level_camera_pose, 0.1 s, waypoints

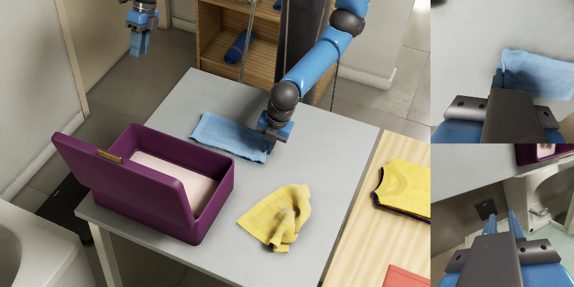R -231 1013 1298, -19 93 -33, -46 -38 -80, 28. L 151 1206 1084, -14 99 5, -91 -14 38, 5. Base. Camera 1225, 0 74 67, 100 0 0
R442753575481593467454462420028 L538802521486599505409486538005 B500500500

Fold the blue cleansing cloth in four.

R442753574481593468454463419028 L538801522487599506409486539004
